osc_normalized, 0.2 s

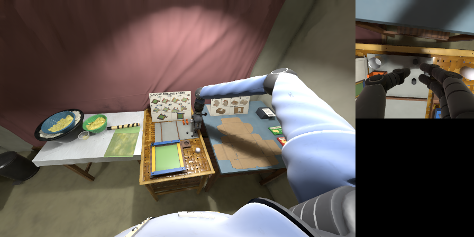R 816 -291 96, 0 0 -100, -100 1 0, 20, tips 0 -22 176, 15 21 178, -15 21 178. Base. Camera 138 -20 937, 69 -11 -72, -16 -99 0

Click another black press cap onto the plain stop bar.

[0.009, -0.033, -0.109, 0.000, 0.000, 0.000, 0.73, 0.000, 0.000, 0.000, 0.000, 0.000, 0.000, 0.000, 0.000, 0.000, 0.000, 0.000, 0.000]
